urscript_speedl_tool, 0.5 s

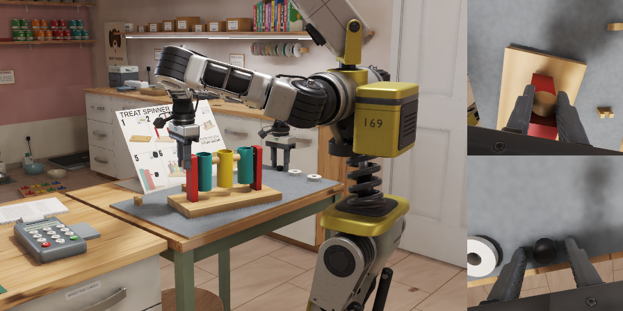R 173 502 1929, 0 100 0, -70 0 71, 48. L -147 379 1485, 0 100 0, -50 -1 87, 27. Base. Camera 1390, 0 23 97, 100 1 0

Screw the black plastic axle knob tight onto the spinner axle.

speedl(in_tool([0.001, 0.000, 0.003, 0.00, 0.00, 0.00]), a=5) # right
rq_move(153) # right
speedl(in_tool([0.000, 0.000, 0.000, 0.00, 0.00, 0.00]), a=5) # left
rq_move(255) # left
set_base([0.000, 0.000, 0.000])
